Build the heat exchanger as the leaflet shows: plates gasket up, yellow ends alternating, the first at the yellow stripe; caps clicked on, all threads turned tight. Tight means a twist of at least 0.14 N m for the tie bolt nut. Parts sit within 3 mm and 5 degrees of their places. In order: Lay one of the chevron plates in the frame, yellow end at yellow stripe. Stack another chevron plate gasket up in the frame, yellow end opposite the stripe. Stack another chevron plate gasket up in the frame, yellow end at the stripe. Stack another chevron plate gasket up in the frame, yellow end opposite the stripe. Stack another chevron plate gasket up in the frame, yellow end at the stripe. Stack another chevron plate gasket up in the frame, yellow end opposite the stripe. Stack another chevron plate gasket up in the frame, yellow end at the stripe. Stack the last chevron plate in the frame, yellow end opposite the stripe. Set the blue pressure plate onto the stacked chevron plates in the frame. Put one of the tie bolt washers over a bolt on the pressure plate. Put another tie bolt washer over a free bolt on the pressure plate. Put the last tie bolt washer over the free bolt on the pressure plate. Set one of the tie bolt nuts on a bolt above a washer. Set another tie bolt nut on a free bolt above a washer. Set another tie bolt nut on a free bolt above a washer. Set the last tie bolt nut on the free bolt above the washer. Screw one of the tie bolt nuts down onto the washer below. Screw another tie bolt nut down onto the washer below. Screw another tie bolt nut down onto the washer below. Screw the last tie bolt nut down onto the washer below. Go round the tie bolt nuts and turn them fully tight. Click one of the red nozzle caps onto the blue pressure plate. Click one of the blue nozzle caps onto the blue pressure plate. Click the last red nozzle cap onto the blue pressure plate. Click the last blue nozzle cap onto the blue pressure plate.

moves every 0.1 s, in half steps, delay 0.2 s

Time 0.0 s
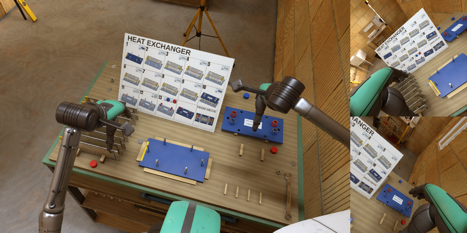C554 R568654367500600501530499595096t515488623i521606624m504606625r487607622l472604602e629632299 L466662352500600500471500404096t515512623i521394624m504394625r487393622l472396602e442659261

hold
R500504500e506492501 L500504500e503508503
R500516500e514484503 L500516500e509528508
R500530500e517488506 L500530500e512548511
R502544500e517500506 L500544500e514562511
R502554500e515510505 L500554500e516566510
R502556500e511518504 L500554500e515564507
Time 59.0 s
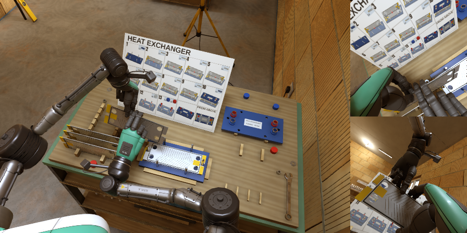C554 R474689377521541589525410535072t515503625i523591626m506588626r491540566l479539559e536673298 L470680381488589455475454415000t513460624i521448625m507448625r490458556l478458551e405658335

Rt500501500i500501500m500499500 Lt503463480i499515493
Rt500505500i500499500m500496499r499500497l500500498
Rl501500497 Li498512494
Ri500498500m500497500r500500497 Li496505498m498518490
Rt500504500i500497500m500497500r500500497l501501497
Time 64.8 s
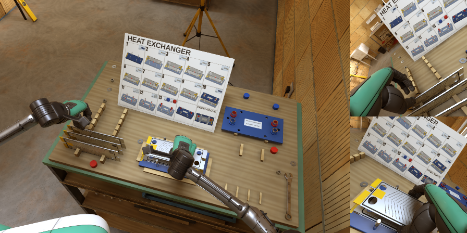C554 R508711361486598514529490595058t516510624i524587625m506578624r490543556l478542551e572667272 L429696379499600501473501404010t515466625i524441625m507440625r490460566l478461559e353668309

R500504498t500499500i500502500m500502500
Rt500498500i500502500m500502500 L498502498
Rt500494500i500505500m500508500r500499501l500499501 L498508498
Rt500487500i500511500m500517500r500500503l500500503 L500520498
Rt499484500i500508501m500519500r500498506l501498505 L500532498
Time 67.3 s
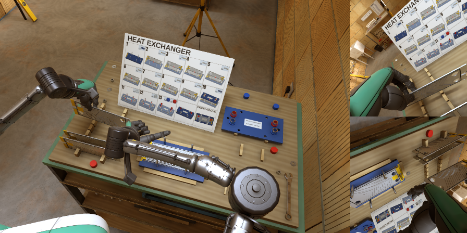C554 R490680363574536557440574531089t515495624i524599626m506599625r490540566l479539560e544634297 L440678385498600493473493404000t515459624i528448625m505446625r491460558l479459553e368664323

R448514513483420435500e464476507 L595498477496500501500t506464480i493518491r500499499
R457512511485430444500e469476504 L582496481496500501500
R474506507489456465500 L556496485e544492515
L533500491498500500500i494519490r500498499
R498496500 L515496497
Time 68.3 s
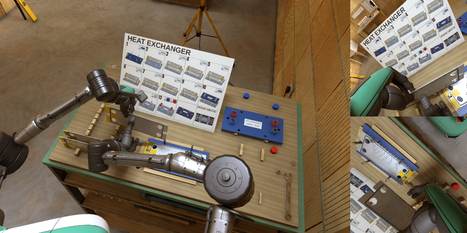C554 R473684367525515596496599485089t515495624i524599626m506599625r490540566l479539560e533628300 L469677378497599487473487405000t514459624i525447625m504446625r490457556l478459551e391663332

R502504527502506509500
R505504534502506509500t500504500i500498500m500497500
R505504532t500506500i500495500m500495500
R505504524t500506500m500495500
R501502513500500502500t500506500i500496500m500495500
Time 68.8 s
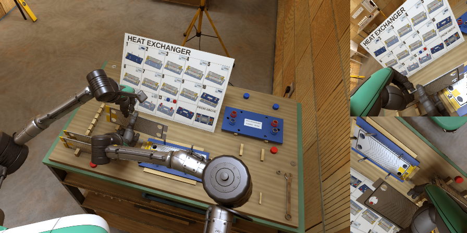C554 R474685374528515595490599487083t515498624i524597626m506596625r490540566l479539560e533631301 L469677378497599487473487405000t514459624i525447625m504446625r490457556l478459551e391663332

Rt500506500i500496500m500495500
R500498500t500506500i500496500m500495500 Li494520489m500516491
Rt500505500i500496500m500495500
Rt499500500i500501500m500495500
Rt500504500i500499500m500499500r500500499l500500499 Lt507464480i495519490m498514493
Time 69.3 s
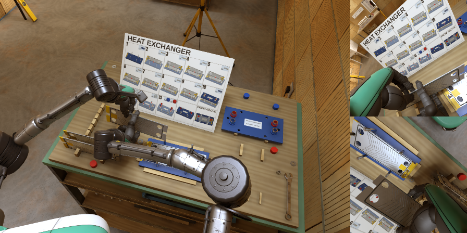C554 R475685376528516595489599487070t515505624i524591625m506589625r490540566l479539560e533631302 L469677378497599487473487405000t514459624i524448625m507446625r490457556l478459551e391663332

Rt500507500i500498500m500499500r500500497l501500497
hold
Rt500507500i500497500m500497500r500500497l501500497
Ri500496500r500500497l500500498
Rl500501498
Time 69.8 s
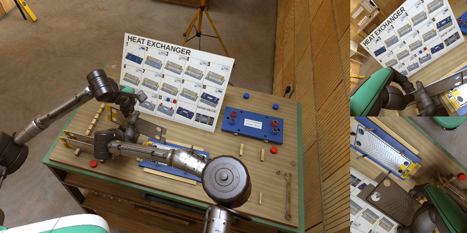C554 R475685376528516595489599487066t515507624i524590625m506587625r490540563l479539556e533631302 L469677378497599487473487405000t514458624i524448625m509446625r490457556l478459551e391663332

Rr500501498l500501498
Rt501507500r500501498
Lt508464479m496515491
Lt506472486i495514493m496513493
Rr500501499 L500496500t502490497i498505498m500504498
Lt501500500i501500500m505500500
Lt501501500i503499500m503499500
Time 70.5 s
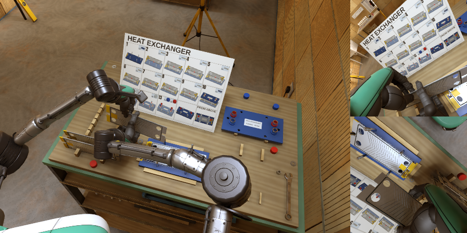C554 R475685376528516595489599487065t515508624i524590625m506586625r490541560l479540554e533631302 L469677378497599487473487405000t513459624i521447625m506445625r490457556l478459551e391663332

L500496500t500501500i502498500m501498500
L500486502t500501499i501498499m501498499
L495474503t500505499i501495499m500495499r500501501l500501501
R502498498 L478464510t501505499i500495500m499497500r500501502l501502503
R507498495 L454462515t501504500i499497501m498498500r500502506l501502505
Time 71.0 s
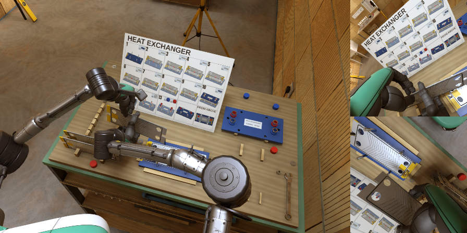C554 R475685376528516595489599487065t516509624i524590625m506586625r490541559l479540554e533632302 L469674378497599487473487405004t514462624i525444624m510442625r490457556l478459551e392661333

R523498487502502500500t500504500 L423480514i499499501m498500501r500501504
R540498476503506505500 L402508508504500499500m498500500r500501507
R550494466504522517500 L396540490508500500500l500500502
R551488462507542532500 L402562473511500498500r500501503
R544484466512562550500 L408578462511500498500r500500502l500500502e384524422
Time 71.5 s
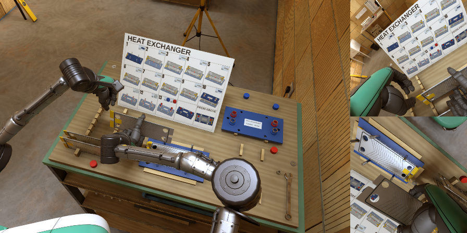C554 R482685371534516593483598490064t515509624i524591625m506585625r490541559l479540554e540631299 L449673381497599490473490404011t515466624i524441625m507440625r490459564l479461556e376663327

R534478475518578561500 L414582461513500499500l500500502
R531476480518588567500e515512495 L429576467511500498500
R532476482518590569500 L448564475508500500500
R536480485518590571500 L470540485
R537486488519588572500 L489520494
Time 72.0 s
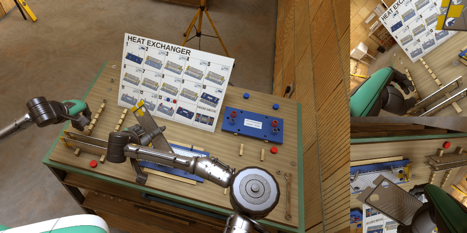C554 R494680363574536557440574531064t515509624i524591625m506585625r490541559l479540554e547635296 L429693373500600500473500404011t515466624i524441625m507440625r490459566l478461559e350666307

R534498495519588572500
R531510500518588571500e532532484 L502502500
R530520504518588571500e535532479 L500500500
R530526504519588572500
R532528503519588572500
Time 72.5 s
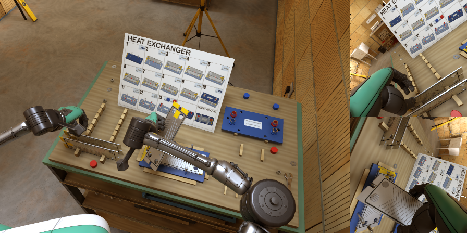C554 R502683360561579508456525586064t515509624i524591625m506585625r490541559l479540554e556643292 L428696372499600501473500404011t515466624i524441625m507440625r490459566l478461559e348665305

R533532501518586569500t501504500i499495501
R529536500516574561500
R524544501514560550500
R515550499507538532500e522532474
R506550499505520515500e512522484
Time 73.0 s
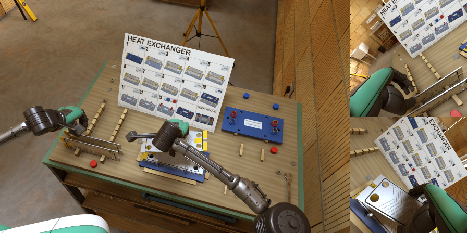C554 R508693360507600498517501599065t516508624i524591625m506585625r490541559l479540554e566656283 L428696372499600501473500404011t515466624i524441625m507440625r490459566l478461559e348665305

R500538498
R498524498
hold
R500502500
L500500500
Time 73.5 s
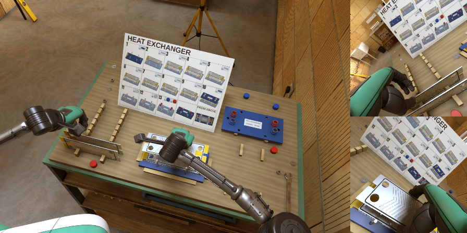C554 R508702360500600499526500597065t516508624i524591625m506585625r490541559l479540554e567660280 L428696372499600501473500404011t515466624i524441625m507440625r490459566l478461559e348665305

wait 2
R500502498500500502500
R500508498499500504500
R500516498499500506500
R500520498498500508500 L500500500
R502522498 L500510500
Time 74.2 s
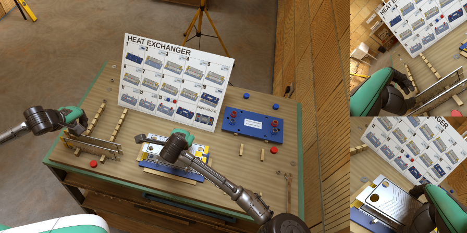C554 R508703360499600499525501597065t516508624i524591625m506585625r490541559l479540554e568661280 L428696372499600501473500404011t515466624i524441625m507440625r490459566l478461559e348665305

R502524498499502504500 L500520500
R500524498 L500530500500500498500
R500520500t500504500i500497500 L502536502t500498500i500503500m500502500
R500516500t500501500i500499500 L500532502t500496500i500505500m500505500
R498512500t500499500i500501500m500501500 L500522500i500505500
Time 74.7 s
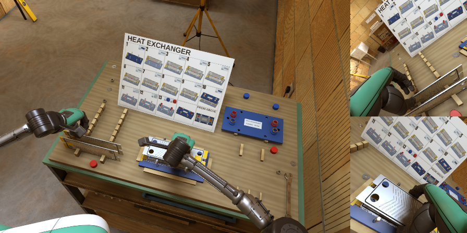C554 R509710360495600498526503596065t516508624i524591625m506585625r490541559l479540554e568664278 L428701372500600501473501404011t515466624i524441625m507440625r490459566l478461559e348666304

Rt500498500i500501500m500502500 L500510500t500497500i500505500m500505500
Rt500498500i500502500m500503500 L500504500t500497500i500505500m500505500
Rt500498500i500502500m500504500 Lt500497500
Rt500493500i500506500m500508500r500500501l500500501 Lt501494498i499504498m499502498r500500499
R500500500t500490500i500508500m500514500r500500502l500500502 L500496500t502479491i497510495m499508495r500500497l501500498
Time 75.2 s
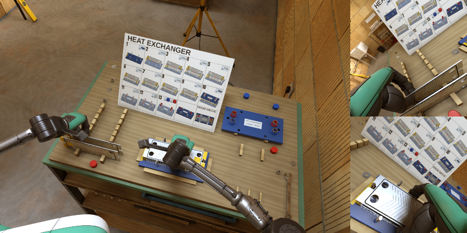C554 R508711360495600498526503596068t515506624i524593625m506586625r490541559l479540554e568664278 L428705373500600501473501404001t515463624i524447626m507446625r490459566l478461559e348667304

R500494500i500505500m500514500l500500503 L500490500t504467483i495515492m498514491
R500474500502500500500t500496500i499500500m500510500r500500502 L500470500t505466481i495517491m499515491r500500497l501499497
R497452497506500499500t500498500i500499500m500502500r500500502 L502450500t505467482i496519491m497516491r500500497
R484432486520500494500i500499500m500498500l500500502e509474498 L503424503498500500500l500500498
R471420475538500486500r500500502 L510410512494500501500r500500497l500500498
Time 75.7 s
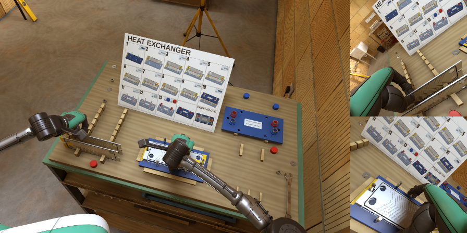C554 R508708360495600499526502596090t515496624i523599625m506602625r490541562l478540557e568663278 L428701373500600501473501404000t515460623i521448625m507448624r490459563l479460556e348666304

R452422473556500477500 L523418536487500501500l500500498
R433434480571500476500r499500502l500499501 L541438558481500504500t504467482r500500497l500499498
R413454504577500476500e443516555 L561466568472500506500
R400470528578502478500l501499501e417522574 L579486562470500508500r500499497l500499498
R395482541576500481500r500499501e400524575 L591496532470500508500
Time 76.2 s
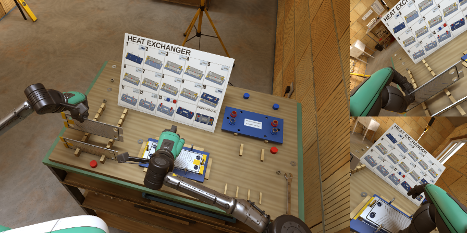C554 R499691356509593537524462589089t515495624i524599625m506600625r490541564l478540559e567660280 L432683379499600492473492404000t516460623i523448625m508448624r491460559l479460553e360666316

R401488542569498484500e399526562 L598498502472500506500
R426492531550498486500e419516542 L601496485476500507500i496518491r499499499l500499499
R455496517530500492500e446510525 L598496480476500505500
R480496508515500497500 L588496482481500504500
L569500484483500504500
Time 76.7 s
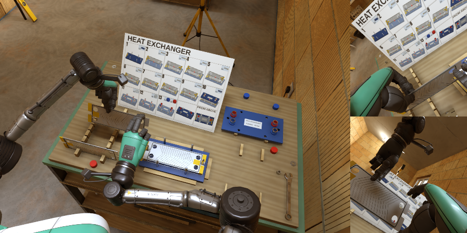C554 R475684368522550584512413549089t515495624i524599625m506600625r490540566l479539560e542666298 L458681384490593464474463411000t516460623i524448625m508448625r490458556l478458551e396660334

L539498492t503467482i495516492m497516490r500499500
hold
hold
Li498520490m499514492
Lt504468483i499522489
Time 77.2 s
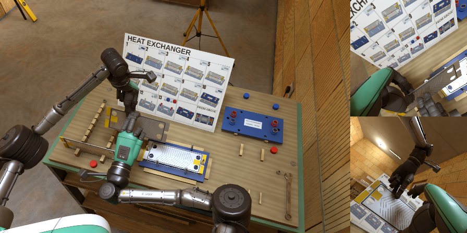C554 R473683368523547586512412545089t515495624i524599625m506600625r490540566l479539560e541666298 L470680381488588455476453415000t515459623i520447626m505449624r490457556l478458551e406658335

hold
R502500500 Lt503468483i496519491m499515491
R502500500
R502500500
Lt503467482i494516492
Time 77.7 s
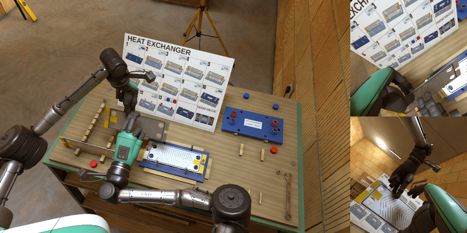C554 R473683368523547585512412545089t515495624i524599625m506600625r490540566l479539560e541666298 L470680381488589455475454415000t516460623i523448625m506448624r490457556l478458551e405658335

hold
hold
R501502506498502502500 Li492513494
R501506515493504505500
R501512525489504506500 Li494516492
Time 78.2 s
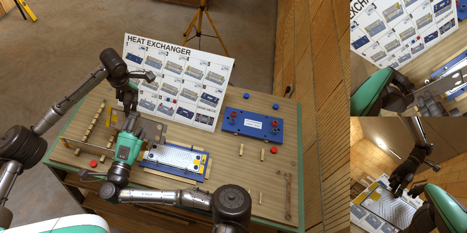C554 R474684369523547585512412545089t515495624i524599625m506600625r490540566l479539560e541666298 L470680381488589455475454415000t514460623i527450625m504448625r490457556l478458551e405658335

R504516529489504506500t500504500i500497500m500496500 Lt505468483i498522489
R505516526t500506500i500495500m500494500 Li499524488m501513492
R504512517498502502500t500506500m500494500
R502506509t500506500i500495500m500494501 Lt502468483i496520490
Rt500506500i500495500m500494501 L500498498
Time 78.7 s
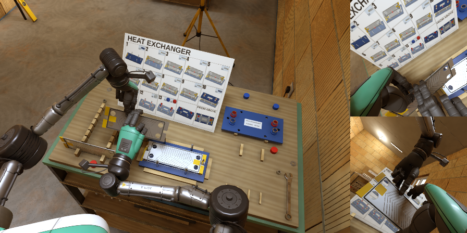C554 R475688375523554581517416551080t515499624i524595625m506595625r490540566l479539560e540668298 L470680381488589455475454415000t516460623i523447626m504449624r490457556l478458551e405658335

Rt500506500i500495500m500495500
Rt500502500i501500500m500495500
Rt500504500i500499500m500499499
Rt500507501i500497501m500498500r500500498l500500498
Rm500499500r500500497
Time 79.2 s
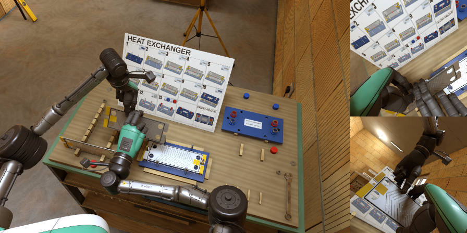C554 R475688376524554581518416551071t515504624i524591625m506589625r490540566l479539560e540669298 L470680381488589455475454415000t515460623i523448626m504448624r490457556l478458551e405658335

Rt500507500i499496500m500497500l501500497
R500498500r500500497 Lt501468483
Rr500500497l501501497
hold
hold
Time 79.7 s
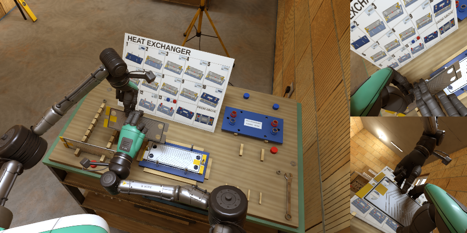C554 R475688376524554581518416551069t515506624i523590625m506589625r490540562l479539556e540669298 L470680381488589455475454415000t515460623i523448626m504448624r490457556l478458551e405658335

Rr500501499l500501499
hold
R498498498
hold
hold
hold
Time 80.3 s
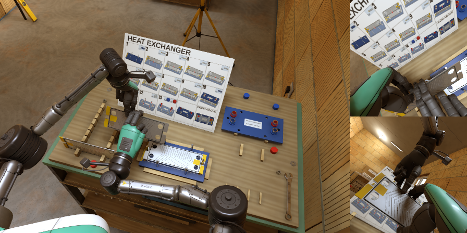C554 R475688375524554581517416551069t515506624i523590625m506589625r490541560l479541554e540669298 L470680381488589455475454415000t514460623i523448625m504448624r490457556l478458551e405658335

Lt500483493i498510496m501508496
L500498500t501500500i500501500m500501500
Lt500501500i500499500m500499500
L502496502t500501500i500498500m499499500
L501488506t500501499i500498499m499498499
L497478512t500502499i500497499m499497499
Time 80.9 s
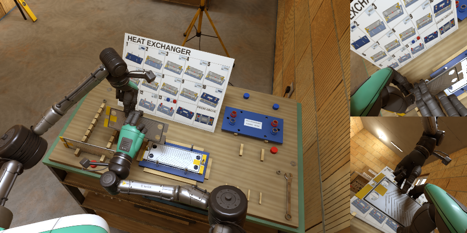C554 R475688375524554581518416551068t515506624i523590625m506588625r490541560l479541554e539669298 L470680381488589455475453415001t515462624i523446626m504446625r490457556l478458551e406658335

R502498498 L479468520t500503500i500497500m500496500
R507498495498500500500 L458466526t500502500i500495500r500501502l500501501
R522498490491500502500e526488491 L426480519504500499500t500501501m502498501l500502504e441490498
R540498484481498504500e547482483 L403502504511500496500t500501501m502499500r500502506l501503504e394506490
R557496473461496508500e568478470 L399524476522500494500i501499500m502499500r500501504l501501505e363532473
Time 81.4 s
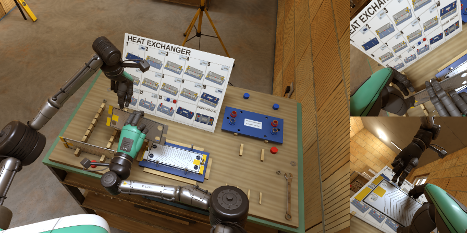C554 R477688374523556579518417553068t515506624i523590625m506587625r490541560l479541554e542668298 L462674386488589456475455414008t515465623i523441625m504442625r490458558l478459552e402653335

R567496465444496513500e581474458 L406540451530500494500m501499500e353548452
R578496461433496516500e580468452 L412550432536500493500r500500502l500500503
R586504463424496519500e572470448 L412558422541500492500r500500502l500501502
R586518471422498520500e559474451 L420560424538500494500r500500502l500500502
R580530480426498519500 L430558434532500495500r500500502e385492387
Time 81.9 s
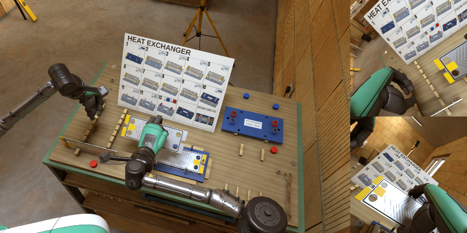C554 R492689366514586549523449583068t515506624i523590625m506587625r490541560l479541554e557662289 L439683377494598479473478406010t515466624i524440625m506441625r490459563l478461558e371662325

R562540487444498515500 L453548453521500496500r500500502e424486414
R541546492465500509500 L475534474511502496500l501500501
R521540496483500504500t502506500r500501499l500500499 L491516492504502499500
R508528500
R500514500
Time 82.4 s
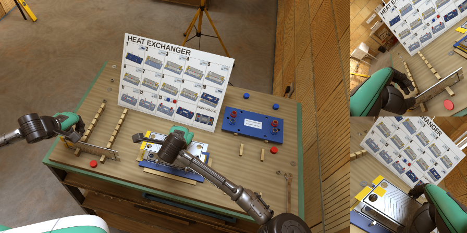C554 R508700360500600501525499597068t515506624i523591625m506587625r490541560l479541554e568660280 L426696365499600501472501404010t515466624i524440625m506441625r490459565l479461560e344660301

hold
L498500498
Rt499505500i500495500
hold
R502502500
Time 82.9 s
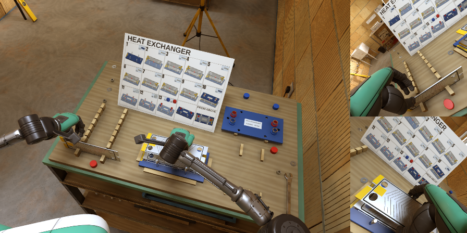C554 R508702360500600501525499597067t516507624i523591625m506587625r490542559l478541553e568661280 L426696365499600501472500404010t515466624i524440625m506441625r490459566l479461560e344660301

R502506500502500502500
R502514498503498507500
R503520497504496509500
R503524497504496509500
R502524498
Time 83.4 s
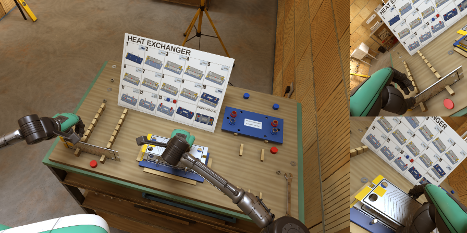C554 R509704360497600502524499597067t515506624i524590625m506587625r490542559l478541553e568662279 L426696365499600501472500404010t515466624i524440625m506441625r490459566l479461560e344660301

R500524498502498502500
R500522500t501505500i500497500
R500518500t500502500i500499500 L500502500
R500514500t500499500i500501500m500501500 L500504500
Rt500499500i500501500 L500516500500500498500
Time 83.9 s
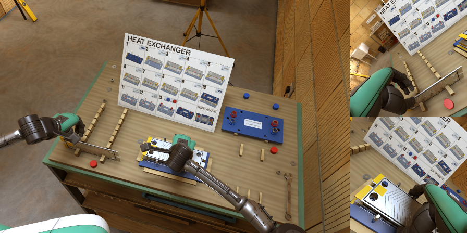C554 R509711360494600504522498597068t515506624i524591625m506587625r490542559l478541553e570666275 L426696365499600501472500404010t515466624i524440625m506441625r490459566l479461560e344660301

Rt500498500i500502500m500502500 L500530502
Rt500498500i500502500m500503500 L500536502
Rt500495500i500504500m500506500 L500534502t500498500i500501500m500501500
R500492500t500491500i500507500m500510500r500500502l500500502 L500524500t500495500i500504500m500504500
R500482500t500499500i500498500m500503500r500500503l500500503 L500512498
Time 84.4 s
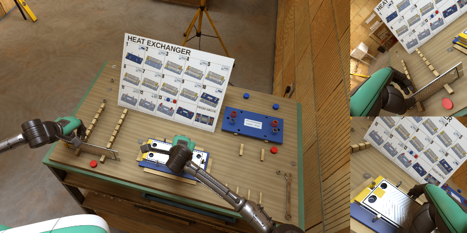C554 R509711360494600504522498597075t515503624i524594625m506591625r490542559l478541553e570666275 L426703366500600501472501404010t515466624i524440625m506441625r490459566l479461560e344662300

R498460500499494496500t500497500i500501500m500504500r500501503l500500503 L500504498t500495500i500504500m500505500
R494440499499486487500t500497500i500502500m500502500r500500502e497466516 Lt500495500i500504500m500505500
R485430501495466468500r500500502l500500502e485452532 Lt500498500i500504500m501500500
R477432501488446450500e472446545 L500498500t500500499i500505500m500499500
R469438502485430435500r500500502e461442551 L498490500t502486495i498505498m499506497l500500499
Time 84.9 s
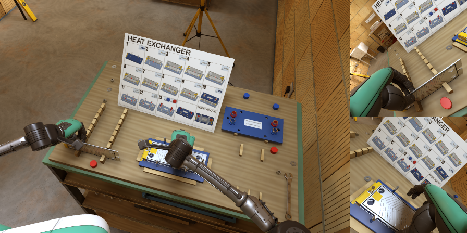C554 R508700360504600502510498599089t515495624i524599625m506598625r490542563l478541557e569660279 L426705366500600501472501404000t515461625i524446626m506446626r490459566l479461560e344662299

R465444499485422427500e452440551 L498478500498500498500t503472488i497510495m499513494r500500497l500500497
R466446497484418423500r500499501l501499501e452438545 L500452500t505461479i495516491m498518490
R469452493484416423500r500499501e453442537 L502428500t505464480i496518491r500500497
R466458495484416423500e454450531 L510410512r500500497l501499498
R462470498483414425500r500499501l500499501e453454527 L518408530498500502500l501499498
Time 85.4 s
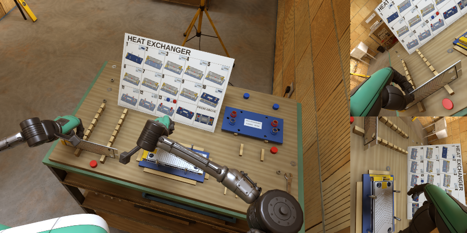C554 R502685360562578513450526583090t515494624i524600625m506599625r490541565l479540559e557644291 L426696366501600500472501404000t515458624i518447625m507447625r490459563l479461557e344660300

R453486502483414427500e447458526 L535426557494500501500r500500497l501499498
R445502507481414426500 L550448580494500501500t504465480m497517490r500500497l500500498
R441514510481414426500 L568470576493500503500
R441518510481412428500 L578484556493500503500r500499497l500500498
R443516510482412431500 L589490525494500501500
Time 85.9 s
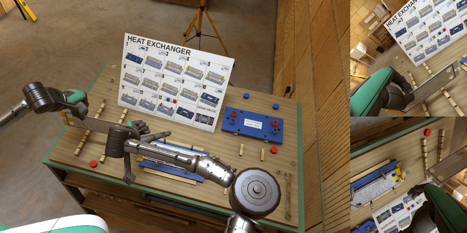C554 R489681363573533560442577527090t515494624i524600625m506599625r490540566l478539559e543634298 L436679380499600496472495404000t515458624i519446625m507447625r490459559l479460554e362664319

R447514511482416431500 L597494496494500501500
R453512510484428439500 L600496481493498503500t503465481i500519491r499499499l500499499
R463508509487442454500e475478503 L597496478493498503500e577490533
R479504504491464474500 L582496481496500501500i499518492r499499499l500499499e562488524
R492500500496486489500 L560496486i496514493m497518489r500499499
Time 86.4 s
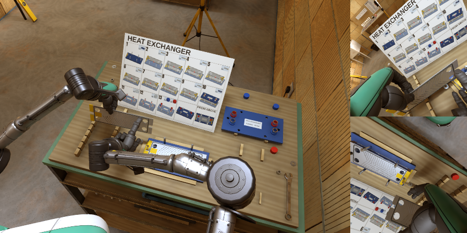C554 R474684367531514594491599488090t515494624i524600625m506599625r490540566l478539560e534629301 L461677380497599489473488404000t515458624i525447625m507447625r490458556l478459552e384663330

L535496491498500500500t503464480i495512494
R500500500
hold
Li497516492m497518489
hold
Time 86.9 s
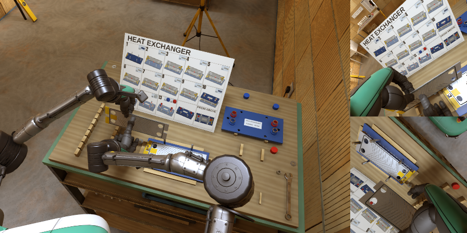C554 R473684367525515596496599486090t515494624i524600625m506599625r490540566l478539560e533628301 L469677378496599487473486405000t515458624i522446625m507447625r490457556l478458551e391662332

R503500507499498504500
R503500513496496509500
R505502526495494513500
R505506534495494515500t500503500i500496500m500498500
R505508534496496511500t500507500i500493500m500495500
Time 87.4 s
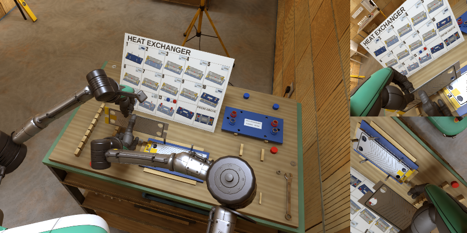C554 R473684369523517596492598484090t515494624i524600625m506599625r490540566l478539560e535629300 L469677378496599487473486405000t515458624i523446625m507447625r490457556l478458551e391662332

R505504526497498505500i500493500m500495500
R503502515t500506500i500493500m500495500
R501500506t500506500i500493500m500495500
Rt500507500i500493500m500495500
R500500500t500501500i500499500m500495500
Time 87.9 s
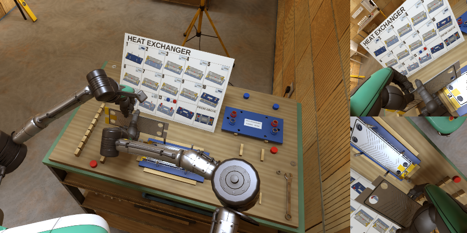C554 R474686376519521596486597481074t515502624i524591625m506593625r490540566l478539560e537632300 L469677378496599487473486405000t515458624i523446625m507447625r490457556l478458551e391662332

Rm500495500
Rm500495500
Rt500506501i500496501m501500500
Rt500509501i500494501m501500500r500500498l501501498
Rr500500497
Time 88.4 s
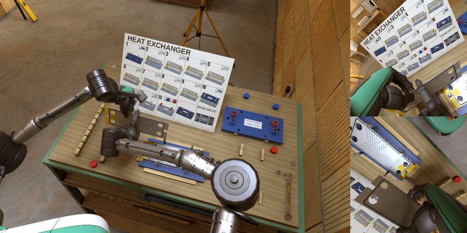C554 R474686376519521596486597481069t515503624i524589625m506587625r490540566l478539560e537632300 L469677378497599487473486405000t515458624i523446625m507447625r490457556l478458551e391662332

Rm499498500l501500497
Rt500507500r500500497l500500498
Ri499495500r500500497l500500498
Rl500501498 Lt503466481i497516493
hold
Rr500501498l500501498 Lt502470485i497513495m498516491
